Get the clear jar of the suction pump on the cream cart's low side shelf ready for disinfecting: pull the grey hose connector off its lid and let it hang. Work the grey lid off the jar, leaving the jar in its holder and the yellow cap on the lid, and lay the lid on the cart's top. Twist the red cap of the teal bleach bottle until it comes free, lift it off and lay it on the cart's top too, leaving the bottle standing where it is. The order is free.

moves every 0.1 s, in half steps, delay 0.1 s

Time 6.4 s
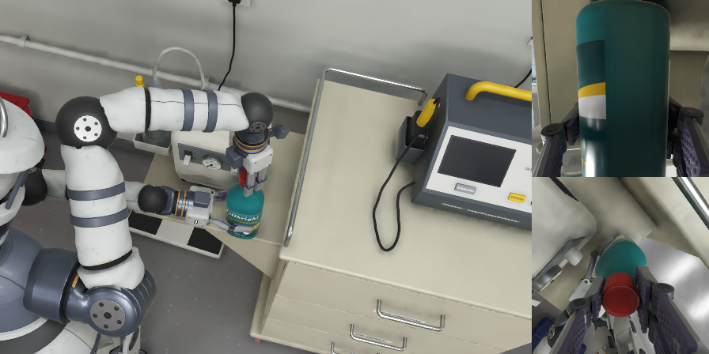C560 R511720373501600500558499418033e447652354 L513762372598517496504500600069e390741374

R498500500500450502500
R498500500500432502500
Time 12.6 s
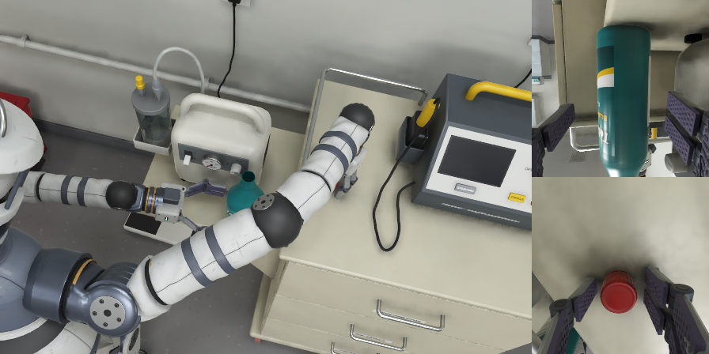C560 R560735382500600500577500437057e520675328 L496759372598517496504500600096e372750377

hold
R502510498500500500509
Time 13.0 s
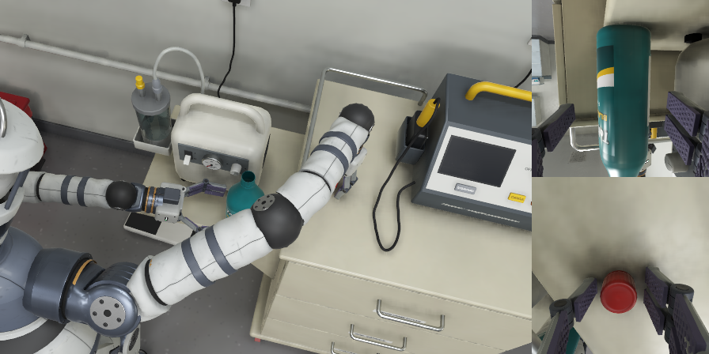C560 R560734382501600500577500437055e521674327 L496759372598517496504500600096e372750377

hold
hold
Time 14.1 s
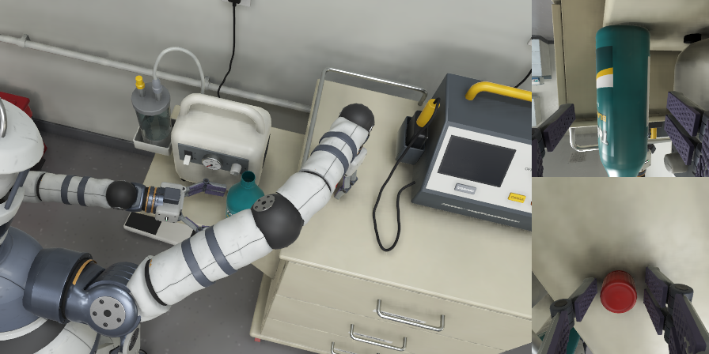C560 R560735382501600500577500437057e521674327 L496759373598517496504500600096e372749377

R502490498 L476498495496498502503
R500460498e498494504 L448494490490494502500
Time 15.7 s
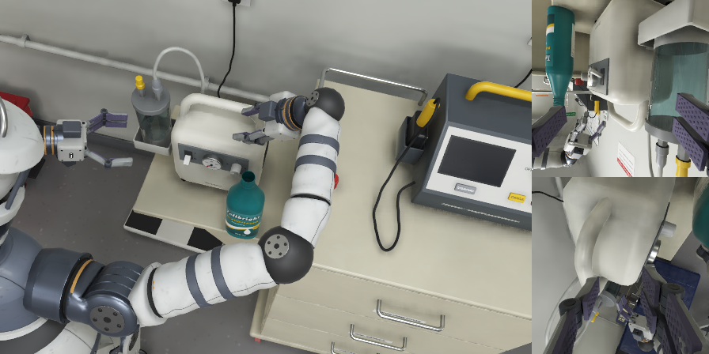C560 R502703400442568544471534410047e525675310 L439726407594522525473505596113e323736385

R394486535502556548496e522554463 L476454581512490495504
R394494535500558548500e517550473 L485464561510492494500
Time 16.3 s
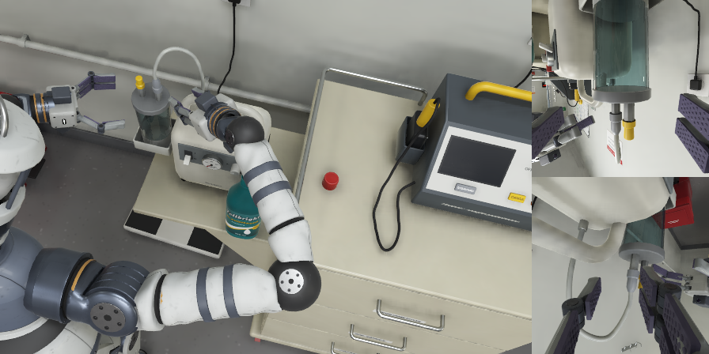C560 R474701410451546574420510441040e528683306 L437719419593517531469499595114e320730387

R449504512499524524500e497490516
R472504505499512514500e497496514
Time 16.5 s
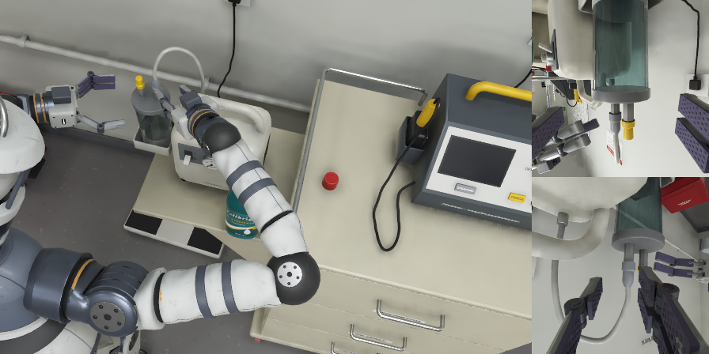C560 R468702412455543578414503449040e528682308 L436719419593518531468500595114e320731387

hold
hold
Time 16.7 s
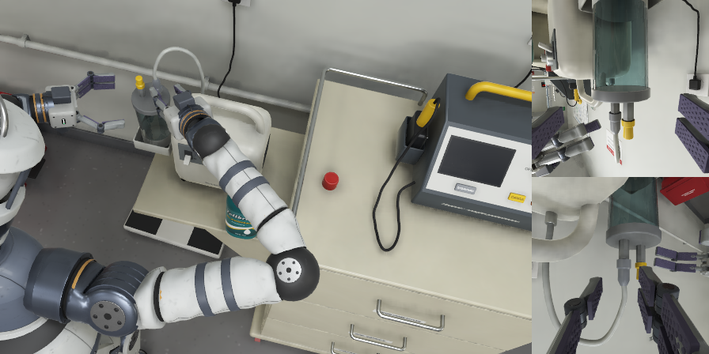C560 R467702412455541579413501451040e528682309 L436719419593517531468499595114e320730387

R500504500
hold
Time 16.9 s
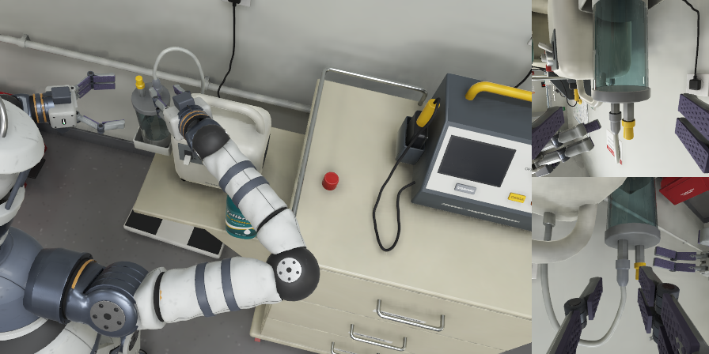C560 R467702412455542579413500450040e528682309 L436719419593518531468500595114e320730386

hold
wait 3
R494502506 L510502502
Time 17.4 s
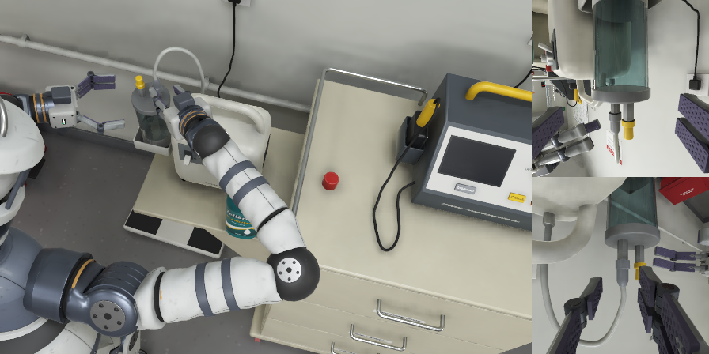C560 R467702412455542579413500450040e528682309 L436719419593517531468500595114e320730387

R489504514 L522502507
R485506523498502500500 L538504512500498500500
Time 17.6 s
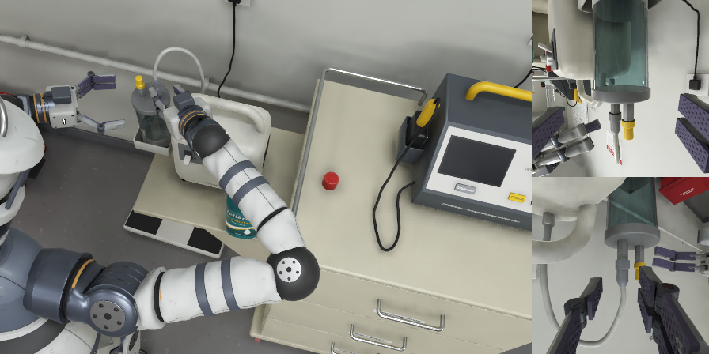C560 R466702412455541579413500450040e527681310 L438719419593518531469500595114e323731387

R481508529 L545506516
R479510529 L549508516e551516512
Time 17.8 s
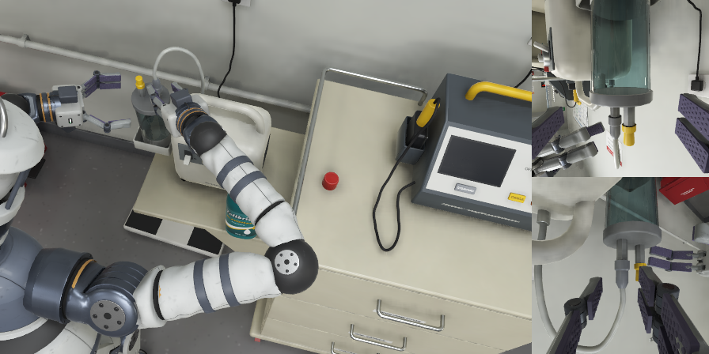C560 R464703415455542579413500451040e526678314 L442720421593518531468500595114e328732389

R483510525 L545508516
R487510521 L543510514
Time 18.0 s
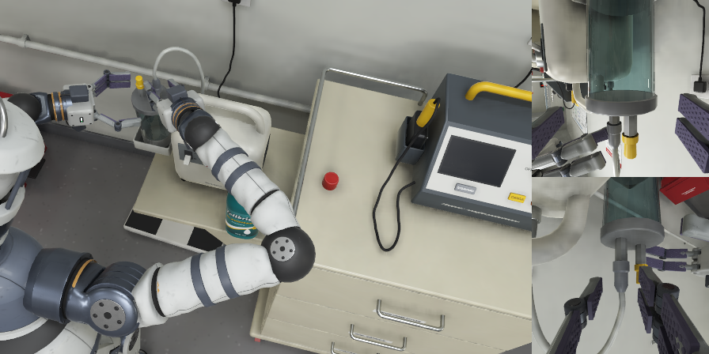C560 R462704418455542579413500451040e525677317 L447721423593517531468500595114e333733390

R489508520500500500460 L539506514500500500461
R491508514 L532506509
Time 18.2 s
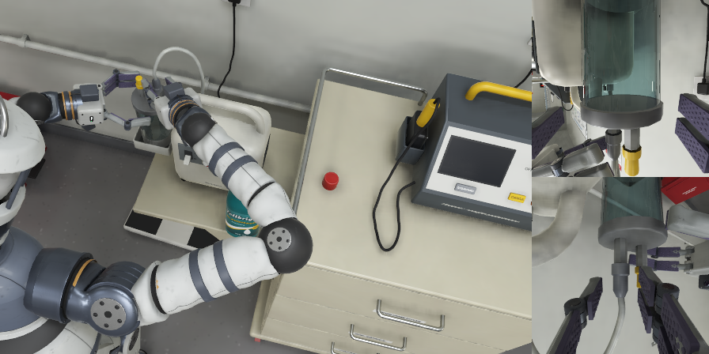C560 R460705421455542579413500451040e524676320 L453722424593518531468500595114e337733391

R494506510 L522504507
hold
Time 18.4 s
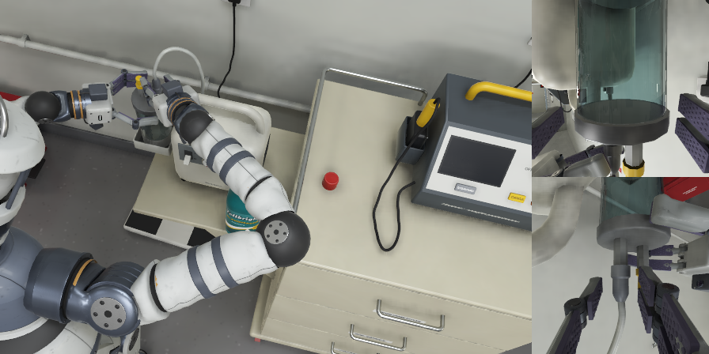C560 R460706422455543579413500451039e523675321 L455722425593518531468500595114e339733392

hold
hold
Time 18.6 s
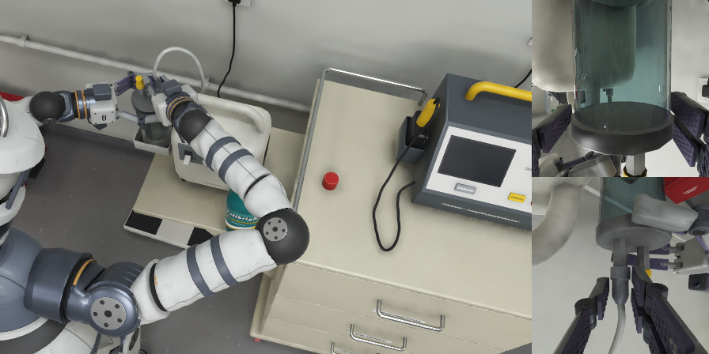C560 R460706422455543579413500451019e523675321 L456722426593518532468500595088e340733392

hold
hold
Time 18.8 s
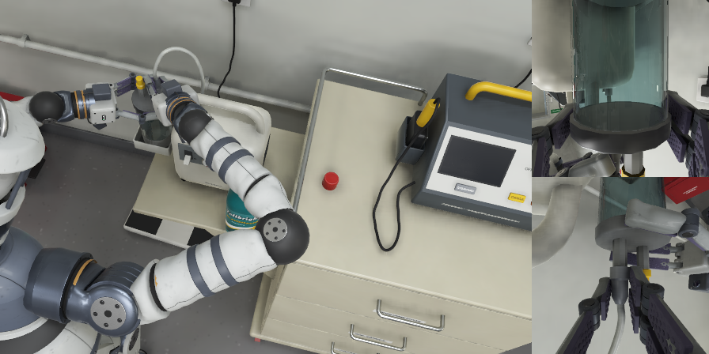C560 R460706422455543579413499451019e523675321 L456722426593518532468499595087e340733392

hold
R500498500
R500494500
R500486500
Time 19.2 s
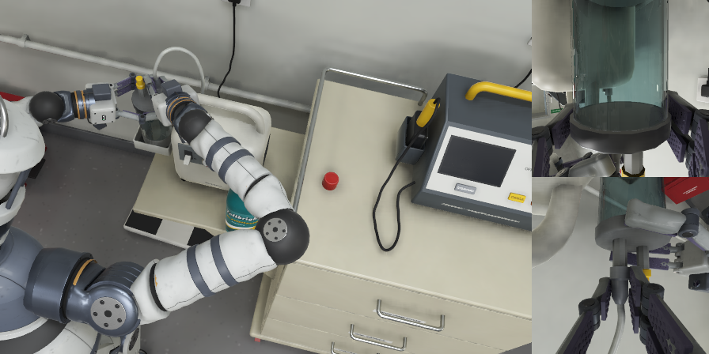C560 R460706422456543579413499451019e523675321 L456722425593517532468500595087e340733392

R500478502 L500502500500500500517
R502476506502504500500
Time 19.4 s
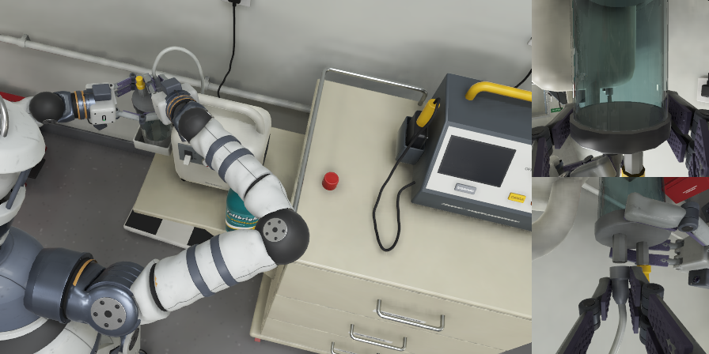C560 R460703422455542579413500451019e523674321 L456722425593517532468500595087e340733391

R501478512502512500500
R503486520502524500500
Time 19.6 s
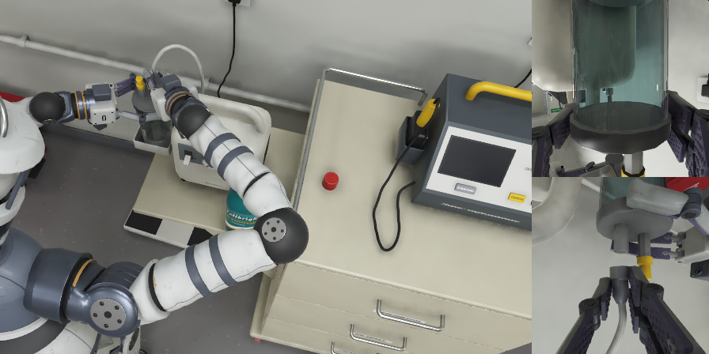C560 R460701423458542581411500454019e522673321 L456722425593517532468500595088e340733391

R505494528502532500500
R507496532504538500500
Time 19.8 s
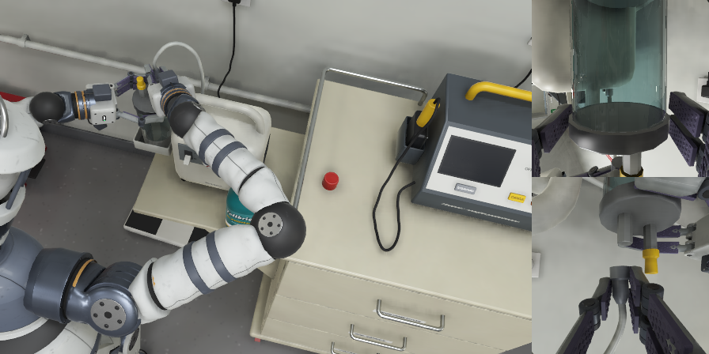C560 R460700426467542585407500464019e520671324 L456723425593517532468500595104e340733391

R506496534506540500500
R506496534506542500500 L500498500
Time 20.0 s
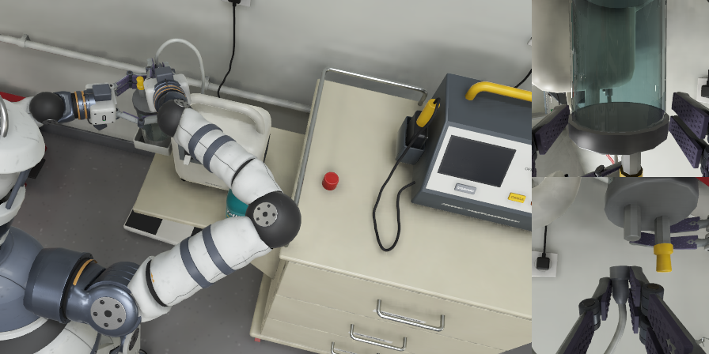C560 R461700431483540590402501481019e518670329 L456722425593517532468500595104e340733391

R507498532506540502500 L500502500
R505500526504532500500 L500516500
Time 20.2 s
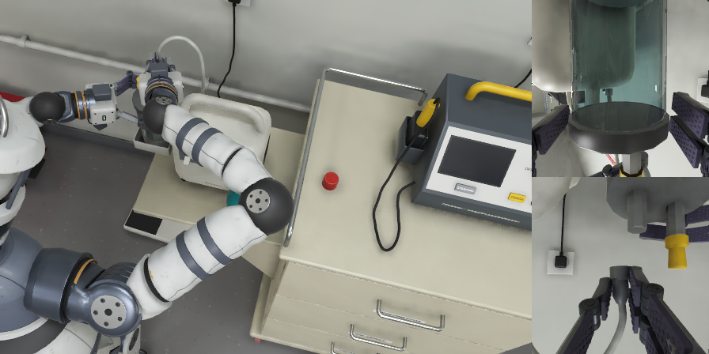C560 R462700433493539592400500492019e514669334 L456722425593517532468500595104e340733391

R503500518504520500500 L500538500
R502500508502510500500 L500564500
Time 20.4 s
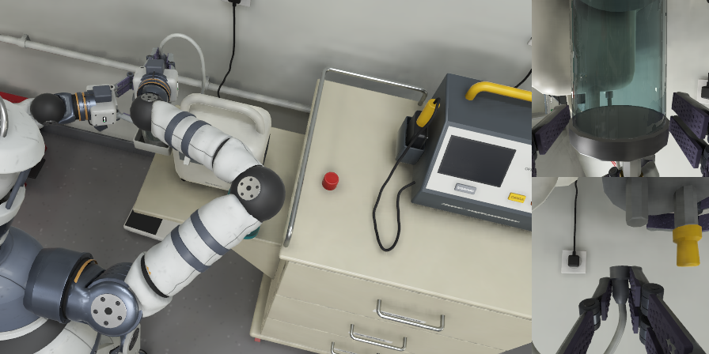C560 R462700436501537593400500501019e512668338 L456728425593517532468500595104e340735391

R500502502500504500540 L500580500498500500460
R500500500500502500540 L500572500498500500460
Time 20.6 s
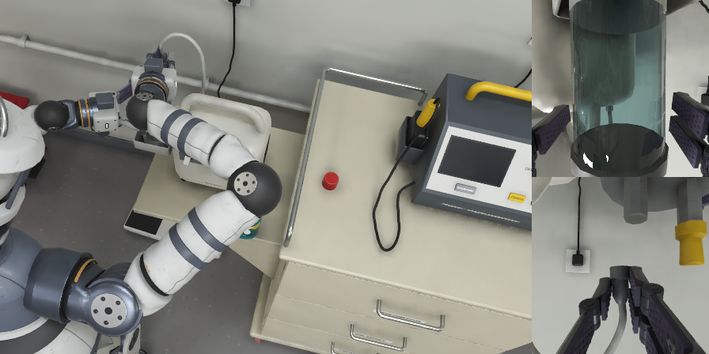C560 R462700436502537593400500502019e511668338 L456736425593517531468500595104e339739389

R500500500500500500540 L500552500500500500460
R500500498500500500540 L500528500
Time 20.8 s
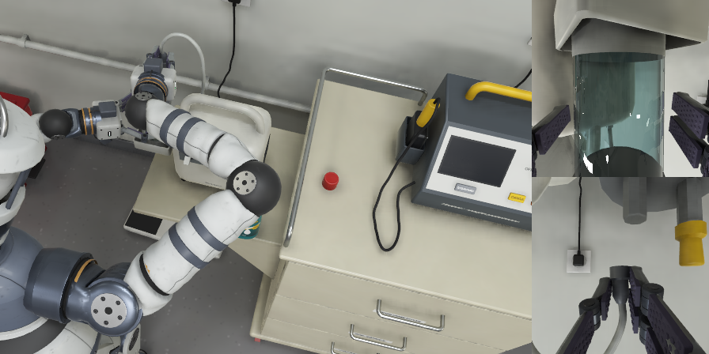C560 R462700436502537593400500502020e511668338 L456740426593517531468500595104e339741387

R500500500500500500540
R500500500500500500527 L500500500500500502461
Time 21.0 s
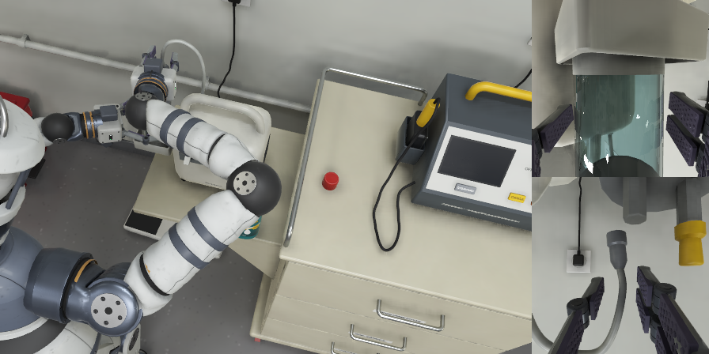C560 R462700436502537593400500502059e511668338 L456741425593517532468500595079e339742387

hold
L498500500500500500500
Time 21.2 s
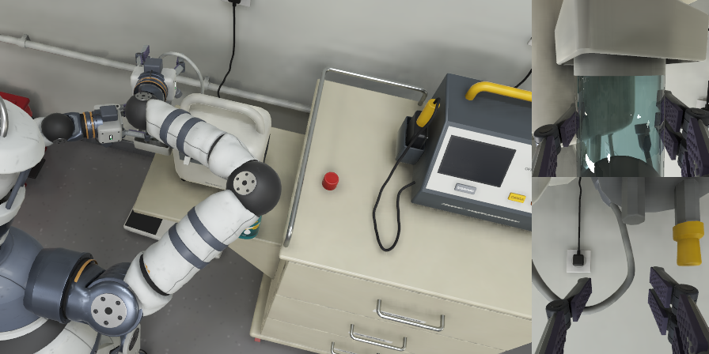C560 R462700436502537593400500502063e511668338 L456741425593518531468500595077e339741387

hold
hold
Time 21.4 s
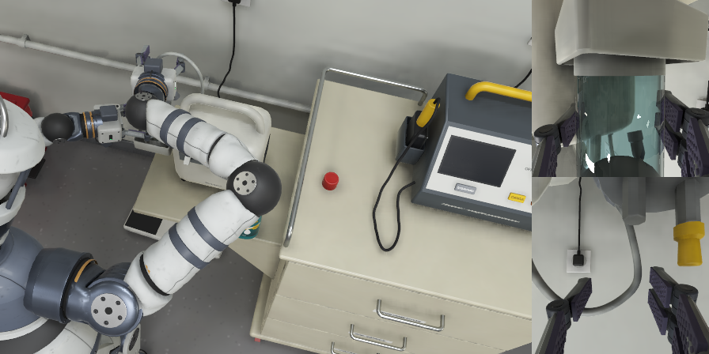C560 R462700436502537593400500502063e511668338 L456741425593517532468500595077e338742387

hold
hold
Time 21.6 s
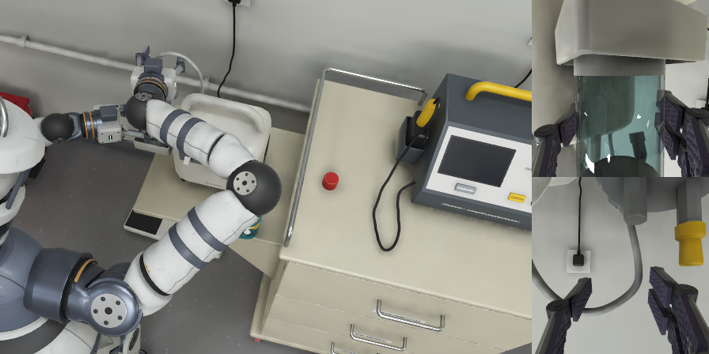C560 R462700436502537593400500502063e511668338 L456741425593517532468500595077e338742387

hold
R498498494
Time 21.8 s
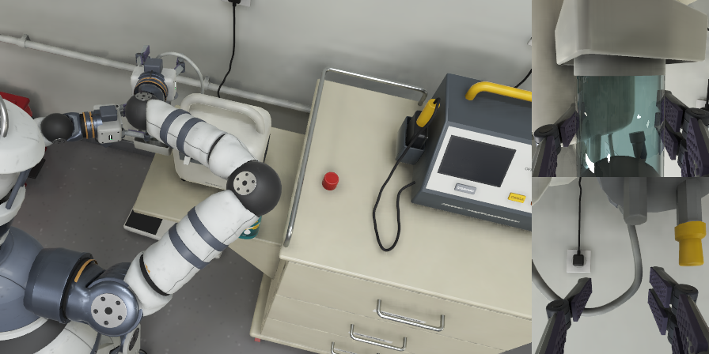C560 R462700436502537593400500502063e511668338 L456741425593517532468500595077e338742387

R495494484500498500500
R489488469
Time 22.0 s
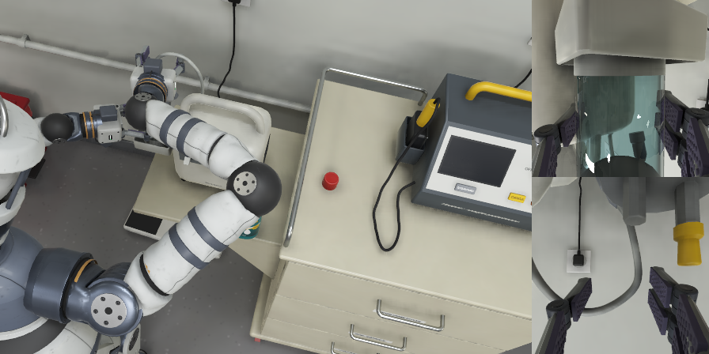C560 R461699434501537593400500501063e512667337 L456741425593517532468500595077e338741387

R488484461502496500493
R488488457502490500500
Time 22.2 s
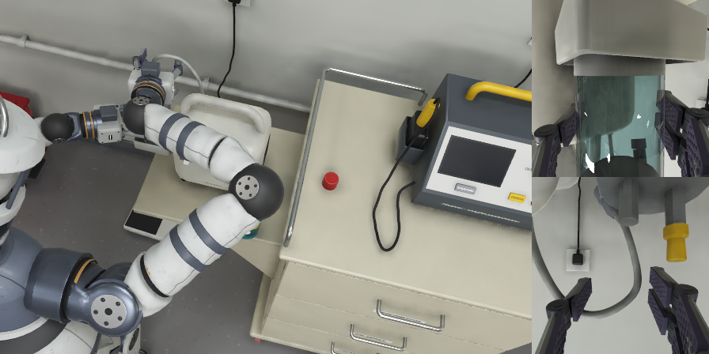C560 R460698430500537593400500500063e513667335 L456741425593517532468500595077e338741387

R492492458502484500481
R498500462504476500500
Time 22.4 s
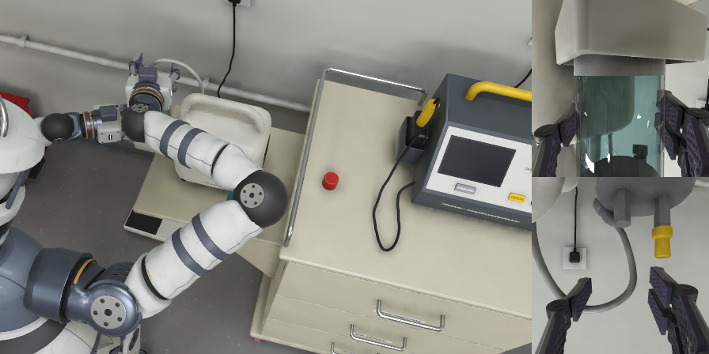C560 R459697425495536593400500495060e515668331 L456741425593517532468500595077e338741387

R502506466506470500474
R507514470506468502500
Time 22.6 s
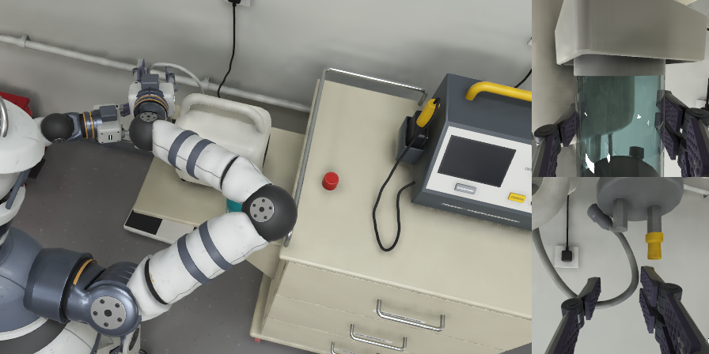C560 R459698421482533593402500481034e520672326 L456741425593517532468500595077e338741387

R511522472506468502496
R513530475506470500500
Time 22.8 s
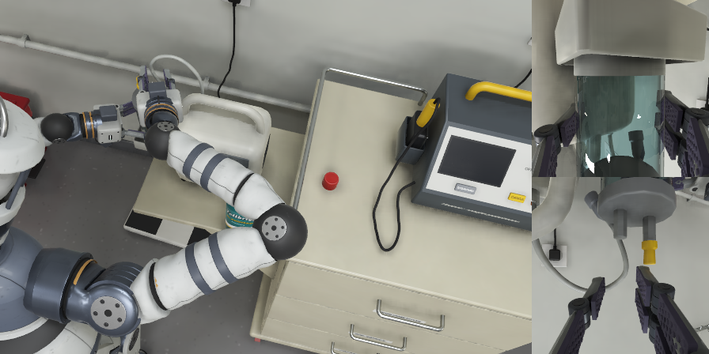C560 R460699419474532591404499473030e524677320 L456741425593517532468500595077e338741387

R515536477506472500500
R515538479504476502500
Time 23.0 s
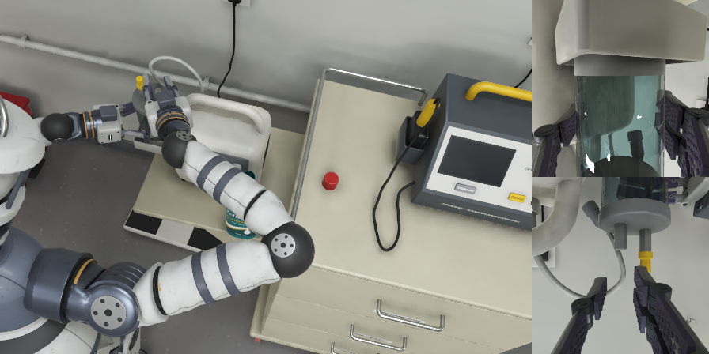C560 R462703416465530589407500463030e527682315 L456741425593517532468500595077e338741387

R515536481504482502500
R513528487502488500500
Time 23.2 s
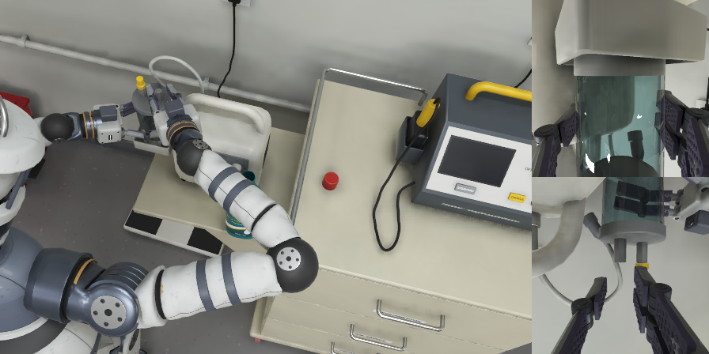C560 R464707414459528587410500457030e528686311 L456741425593517532468500595077e338741387

R508520492500492500500
hold
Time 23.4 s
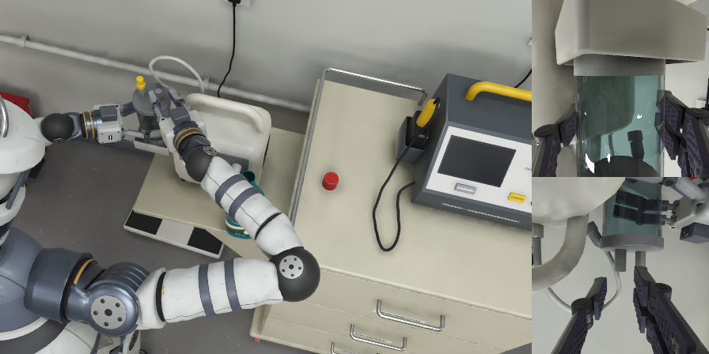C560 R465709413456527586411500454030e529687309 L456741425593517532468500595077e338741387

R500502500500498500500
hold
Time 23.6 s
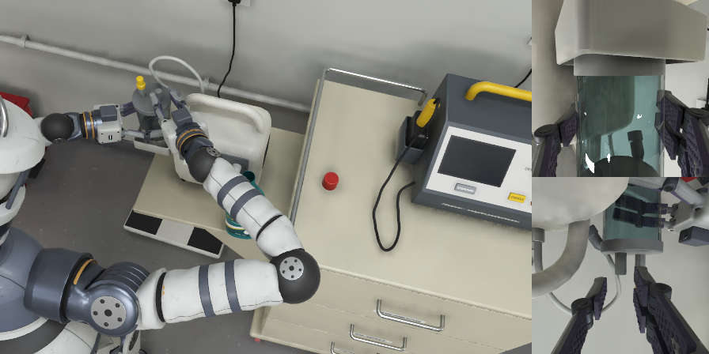C560 R465709413455527585412501453030e529687309 L456741425593517532468500595077e338741387

R500500500
R500502502
R498504508
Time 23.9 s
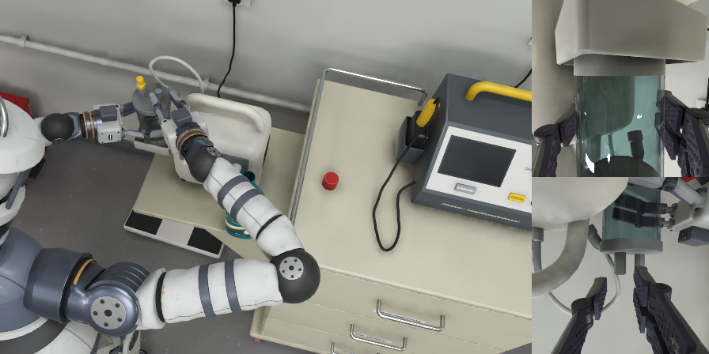C560 R465709413455527585412501453030e529687309 L456741425593517532468500595077e338741387

R493504514498500500500
R489508522
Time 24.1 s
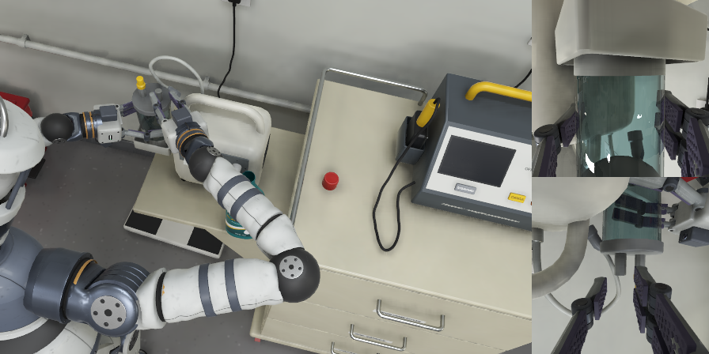C560 R464710415455528585412500453030e529687311 L456741425593517532468500595077e338741387

R485508525
R485510525
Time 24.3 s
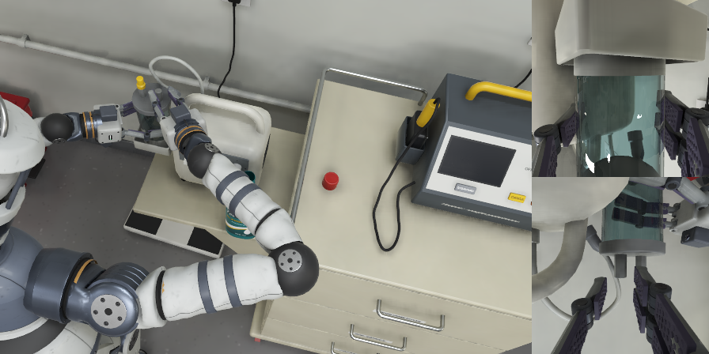C560 R463711417455528585412500453030e528686315 L456741425593517532468500595077e338742387

R489508524500500502470
R491506518
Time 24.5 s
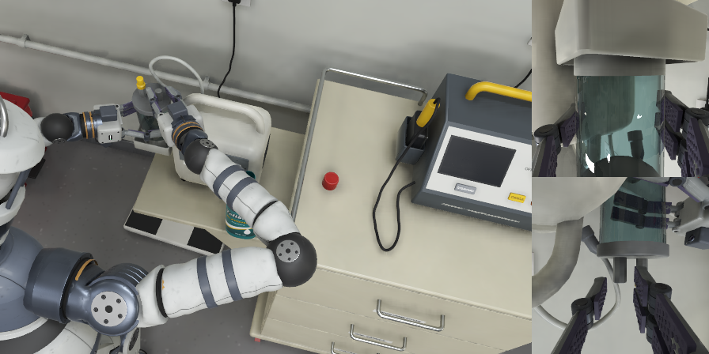C560 R461712419455528585412500453030e527687318 L456741425593517532468500595077e338742387

R493504512
hold
